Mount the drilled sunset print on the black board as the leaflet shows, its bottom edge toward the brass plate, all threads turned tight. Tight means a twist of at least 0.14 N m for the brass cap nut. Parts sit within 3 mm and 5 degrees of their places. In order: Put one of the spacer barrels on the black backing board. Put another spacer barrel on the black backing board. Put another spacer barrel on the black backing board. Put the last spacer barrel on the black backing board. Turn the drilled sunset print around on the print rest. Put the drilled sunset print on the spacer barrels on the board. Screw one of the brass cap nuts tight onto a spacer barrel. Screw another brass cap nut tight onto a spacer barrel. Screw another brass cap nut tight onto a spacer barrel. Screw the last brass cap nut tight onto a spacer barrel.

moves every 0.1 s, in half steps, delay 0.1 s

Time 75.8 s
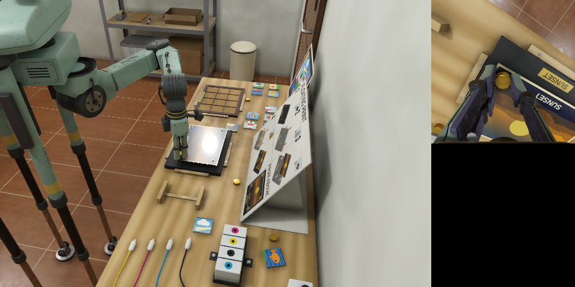C539 R470671459500600500477500597020e446622545

R502504502500624500500e496492502
R502504500500626500500e496490504
R502504500500618500500
R502502500500592500500
R502504500500560500510
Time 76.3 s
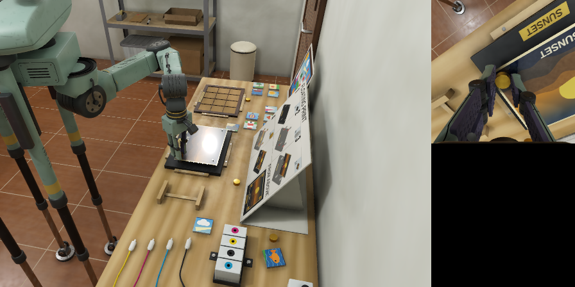C539 R470671459500600500575500566020e446623545

R502504500500526500500
R500502500500498500500e498494502
R500498500500450500500e496482504
R498500500500404500500
R500500500500380500500e492470506
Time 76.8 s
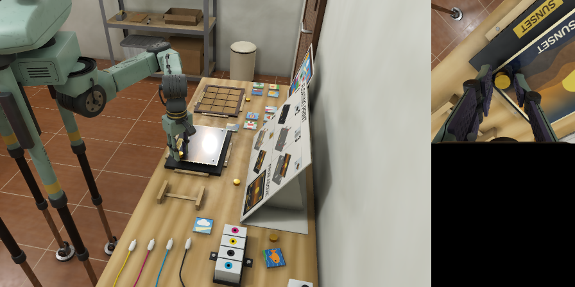C539 R470671459500600500570500571030e447624545

R500500500500378500500
R500500500500378500500e492464502
R500500500498378500500
R500500500500380500500e492468502
R500500500500376500500e492464500
